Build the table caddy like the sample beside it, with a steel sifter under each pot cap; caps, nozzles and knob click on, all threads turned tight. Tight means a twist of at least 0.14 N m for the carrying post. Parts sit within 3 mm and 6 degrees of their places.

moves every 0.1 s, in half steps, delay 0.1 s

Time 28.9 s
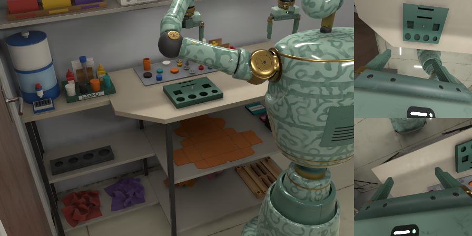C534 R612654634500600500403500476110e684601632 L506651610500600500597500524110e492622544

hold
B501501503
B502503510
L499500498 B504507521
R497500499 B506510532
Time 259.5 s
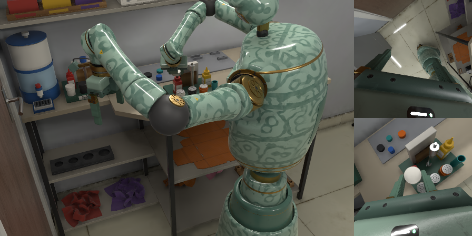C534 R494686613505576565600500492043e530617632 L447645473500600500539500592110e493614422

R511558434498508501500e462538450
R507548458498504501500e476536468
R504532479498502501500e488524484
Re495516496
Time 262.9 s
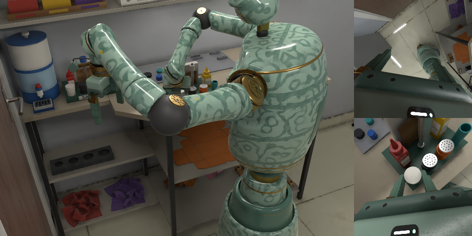C534 R498705606510578562599499485043e525629628 L447645473500600500539500592110e493614422

R503518505
R503522505497500499500
R503522505
hold
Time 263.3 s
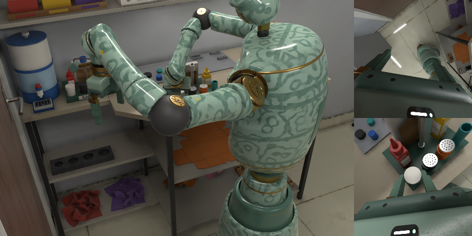C534 R498706606510577563599500485043e524629628 L447645473500600500539500592110e493614422

R505512504
R504502502
R503492501e506500510
R503484498
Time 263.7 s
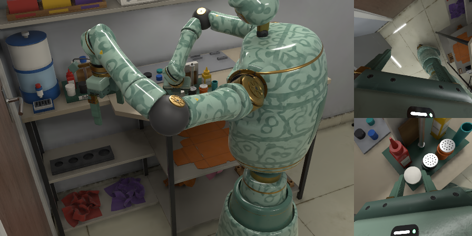C534 R498706606510578562599499485043e524629628 L447645473500600500539500592110e493614422

R503484498
R502488496
hold
hold
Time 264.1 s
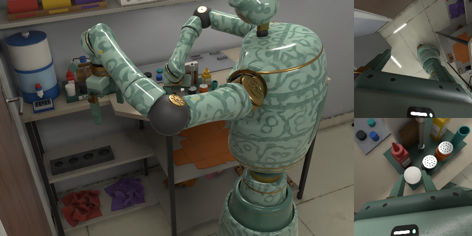C534 R498703606510578562599500485043e525628629 L447645473500600500539500592110e493614422

hold
R503504498
R503512498
R503514498
R503512498499500498510
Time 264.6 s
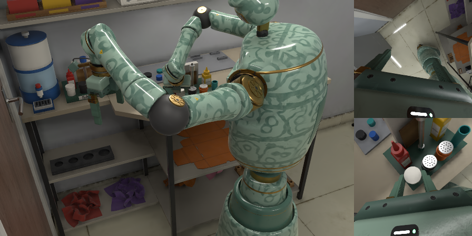C534 R498704606510578562599500485043e525629629 L447645473500600500539500592110e493614422

R503506498499500498507
hold
hold
R500496500
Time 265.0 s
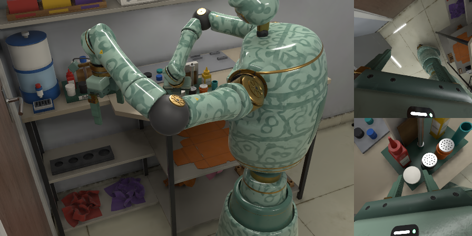C534 R498706606510578562599499485050e525630629 L447645473500600500539500592110e493614422

R499480503
R497460507498498501500
R485440526498494501500
R473430545497492499500
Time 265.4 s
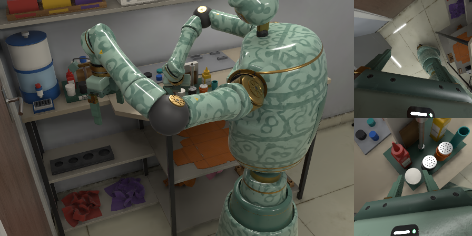C534 R498702607510579561599499486050e526627629 L447645473500600500539500592110e493614422

R463430562496488500500
R458440573496484500500e544494553
R453462580496482500500e541520552
R449488585496482500506e536544548
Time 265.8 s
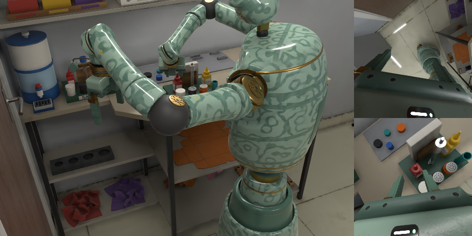C534 R490688618504580559600499494050e533621638 L447645473500600500539500592110e493614422

R447516586496482500500
R450536587496482500500
R452546586496482500500
R452546586496482500500
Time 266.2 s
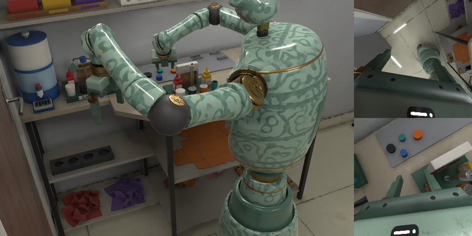C534 R479689636497583556600499507056e540632647 L447645473500600500539500592110e493614422

R451546584496480500500
R450546582496480500500
R450546582496480500500
R450546582494482501500
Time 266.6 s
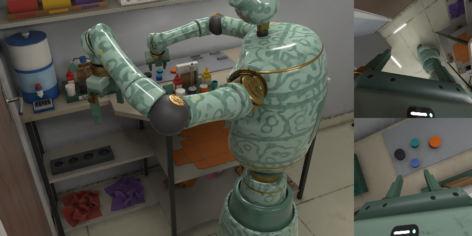C534 R468698655491585553598498520056e542644649 L447645473500600500539500592110e493614422

R450544580495482503500
R453542576497482502500
R463538555498486501500
R476532534498490501500
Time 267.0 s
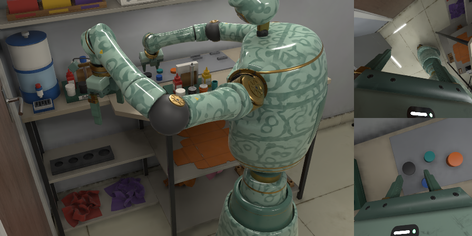C534 R458707672485586548595499532056e539650645 L447645473500600500539500592110e493614422

R487518513
hold
hold
hold
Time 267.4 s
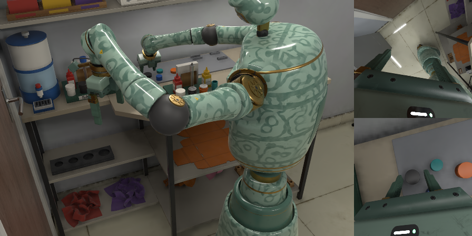C534 R455712677483587547593499536056e536652641 L447645473500600500539500592110e493614422

hold
hold
R499500498
hold
hold
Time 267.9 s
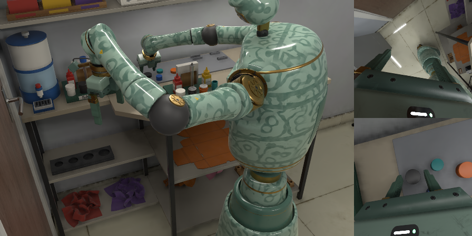C534 R455712676482587547593500536056e536652641 L447645473500600500539500592110e493614422

hold
R501508497
R500518496
R500526496
R499528498
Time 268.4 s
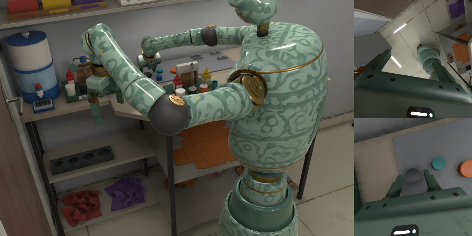C534 R455714676482587547593500536056e535653640 L447645473500600500539500592110e493614422

R499520498
R502508499
hold
hold
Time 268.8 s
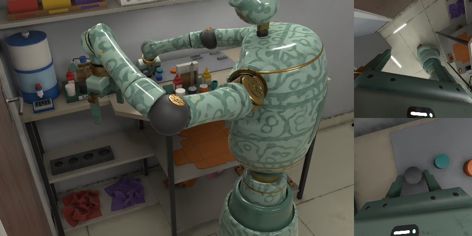C534 R454718675482587547593500536056e534655638 L447645473500600500539500592110e493614422

hold
R501500502500500500460
R501500502500500500460
R502500499500500500460
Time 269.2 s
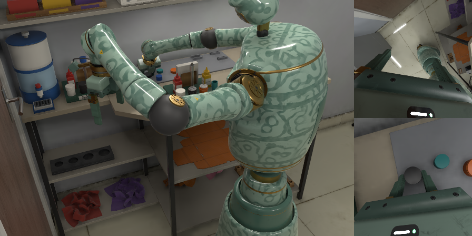C534 R454718676482587547593500536043e534655638 L447645473500600500539500592110e493614422

R502500499500500500490
R502490499500500500490
R504474495500502500490
R515456482500506500500e517474527
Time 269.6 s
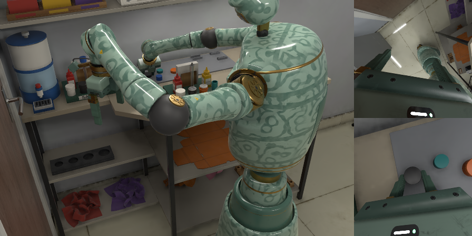C534 R455717675482586547593500536043e535655639 L447645473500600500539500592110e493614422

R532446460500512500500
R545442444500518500500
R553444433500522500500
R557446428499524498500
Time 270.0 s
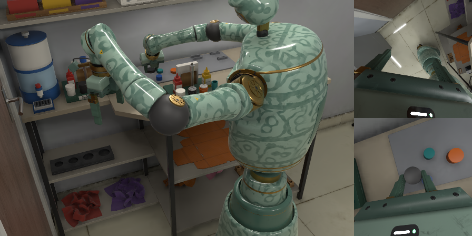C534 R461706666486586549596501527043e540650646 L447645473500600500539500592110e493614422

R557448428499524498500
R557448428502526499500
R557448425502526499500e500450504
R557448425499524498500
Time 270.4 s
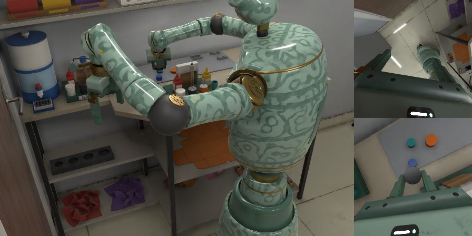C534 R473695651494586550599501510043e544643650 L447645473500600500539500592110e493614422

R557446425499524498500
R557456425499526498500
R560470421499528498500
R564484416499528498500
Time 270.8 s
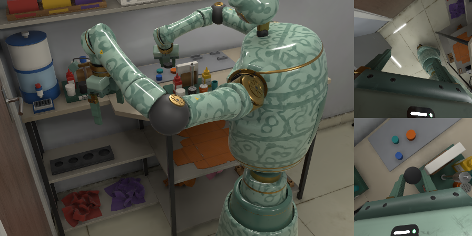C534 R485686636503587550600501493043e544631650 L447645473500600500539500592110e493614422

R565494415500528500500
R564510416500528500500
R562528417499526498500
R556544426499524498500
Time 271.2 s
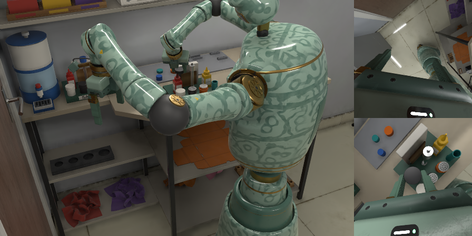C534 R499687618512586549597501474043e540620645 L447645473500600500539500592110e493614422

R549554435500522500500
R537556449500516500500e472528477
R523548469500510500500e481536488
R512532485e491526496
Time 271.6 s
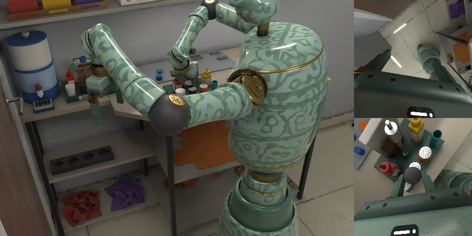C534 R508698606519586547592500461043e533622639 L447645473500600500539500592110e493614422

R504516495
hold
hold
hold
hold
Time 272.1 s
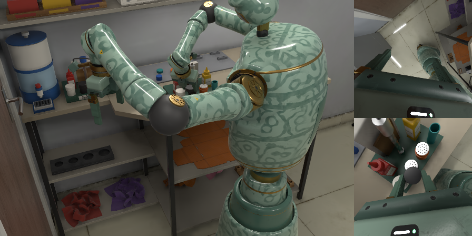C534 R509701605520586546592500460043e532626638 L447645473500600500539500592110e493614422

hold
R501498502
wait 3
R506500513509500495500
R511502526519500488500
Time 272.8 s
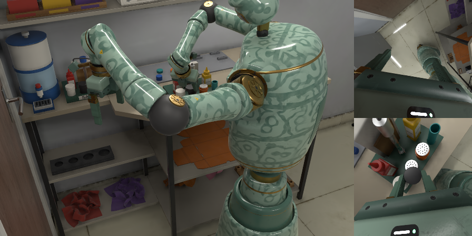C534 R509701605520586546592500460043e532626638 L447645473500600500539500592110e493614422

R511504526522500486500
R509504518520500490500
R505506511513500494500
R503508505
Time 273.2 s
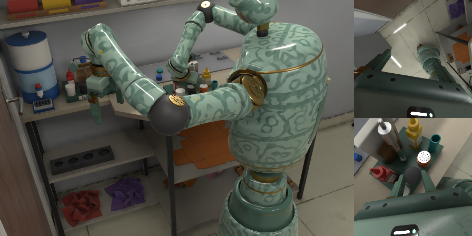C534 R510702610526578557592499460043e529624634 L447645473500600500539500592110e493614422

R503506505
R505502509498500501500
R504502507487500506500
R504506502476500510500
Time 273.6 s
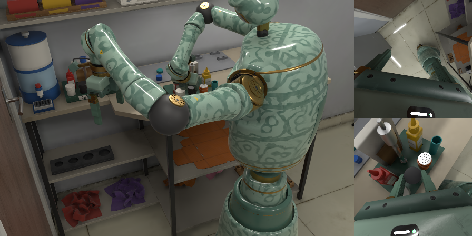C534 R511703612527576559591499460043e529625634 L447645473500600500539500592110e493614422

R503508501474500511500
R503508501477500509500
R502504499487500506500
hold
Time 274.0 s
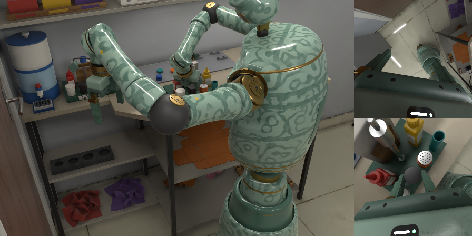C534 R511704612521587545592498460043e536628643 L447645473500600500539500592110e493614422

hold
hold
R500504500
R500510500
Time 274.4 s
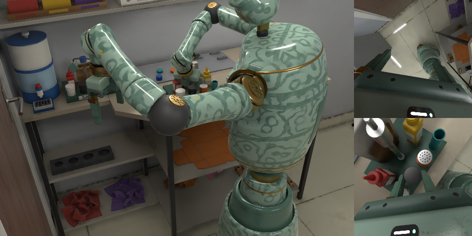C534 R511705612520588544592498460043e537629644 L447645473500600500539500592110e493614422

R503514501
R504516502
R505520504
R505522504
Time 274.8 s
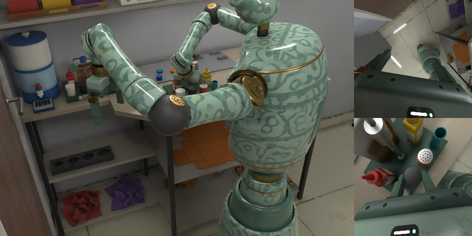C534 R511706612520587544592499460043e537630644 L447645473500600500539500592110e493614422

hold
R505520504
R507510503e509516511
R506500501
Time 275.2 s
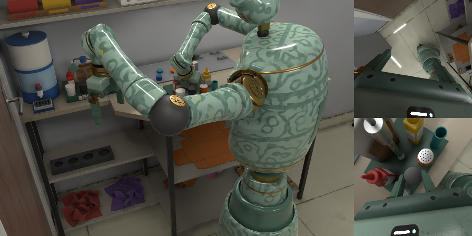C534 R511706612520587545592500460043e536630644 L447645473500600500539500592110e493614422

R504492500
R503484498497502499500
R503482498
R503488498
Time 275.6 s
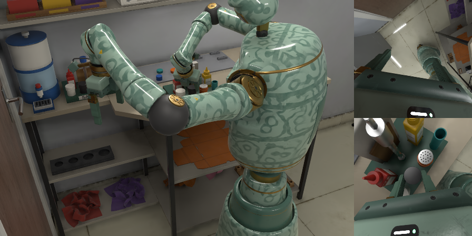C534 R511704612520588543592499460043e538629645 L447645473500600500539500592110e493614422

hold
hold
hold
R502506499
R503512498
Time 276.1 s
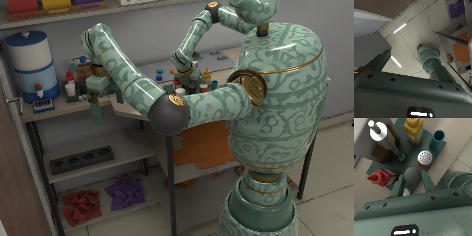C534 R511703612520588543591499460043e538628645 L447645473500600500539500592110e493614422

R503512498
R503510498499500498510
R503506498499500498508
R502502499
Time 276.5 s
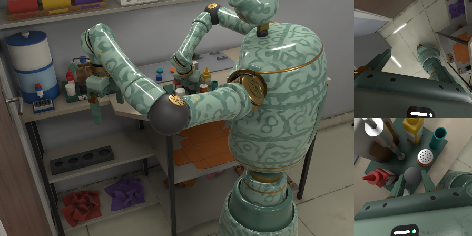C534 R511705612520588543591499460048e538630645 L447645473500600500539500592110e493614422

hold
R500496500
R500480500
R500460504
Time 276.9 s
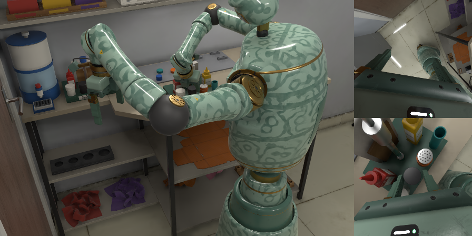C534 R511706612520588543591498460051e537630645 L447645473500600500539500592110e493614422

R495438519498496501500
R491424536498492501500
R486416551498490501500
R483418560497488499500
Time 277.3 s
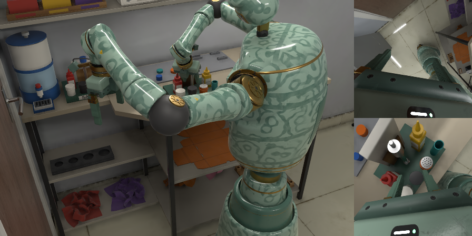C534 R510694616518588543593499462051e542622647 L447645473500600500539500592110e493614422

R480424566496488500500e555478532
R480434571496486500500e552494531
R479468584497484502500
R477504592497482502505
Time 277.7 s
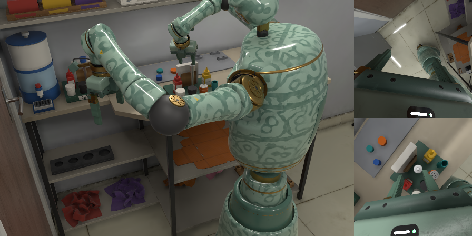C534 R506678629514590542596499471051e553617653 L447645473500600500539500592110e493614422

R476532595496482500500
R477544592496482500500
R476554587497482502500
R479558584497482502500
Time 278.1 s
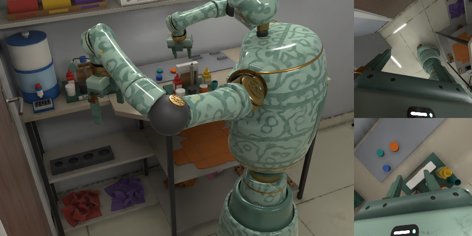C534 R500682649508591540599498484056e561628660 L447645473500600500539500592110e493614422

R480562583497482502500
R479564581497484502500
R478566579497484502500
R477566577495484503500
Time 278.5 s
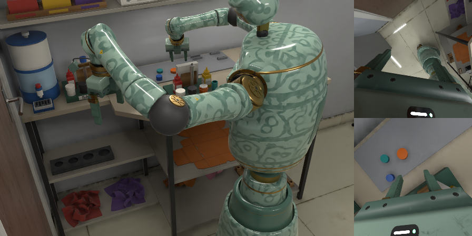C534 R496694667503593538600499496056e565639662 L447645473500600500539500592110e493614422

R479564576495482503500
R480562571497484502500
R485552552498488501500
R488540531498492501500
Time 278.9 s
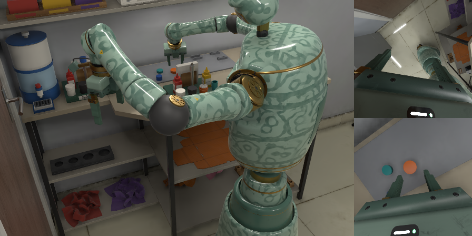C534 R491707683498594534600499508056e565647661 L447645473500600500539500592110e493614422

R494524513
hold
hold
hold
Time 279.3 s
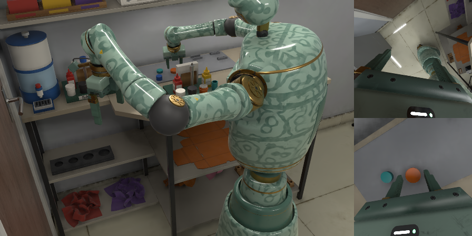C534 R489712687497594534599500511056e563650660 L447645473500600500539500592110e493614422

hold
hold
R501500497
hold
hold
